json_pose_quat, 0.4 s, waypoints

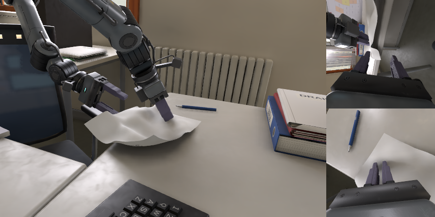R 505 112 19, 42 29 -86, 49 -87 -5, 14. L 351 132 17, 92 -10 -37, -37 4 -93, 59. Base. Camera 608 -538 291, -16 92 -36, 98 20 7
{"right": {"position": [0.505, 0.112, 0.019], "rotation": [0.090, -0.935, -0.239, -0.245], "gripper": 0.014}, "left": {"position": [0.351, 0.132, 0.017], "rotation": [0.373, -0.554, 0.616, -0.417], "gripper": 0.059}, "base": [0.000, 0.000, 0.000]}

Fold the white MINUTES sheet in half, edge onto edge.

{"right": {"position": [0.493, 0.115, 0.017], "rotation": [0.106, -0.920, -0.293, -0.238]}, "left": {"rotation": [0.374, -0.554, 0.617, -0.416], "gripper": 0.080}}
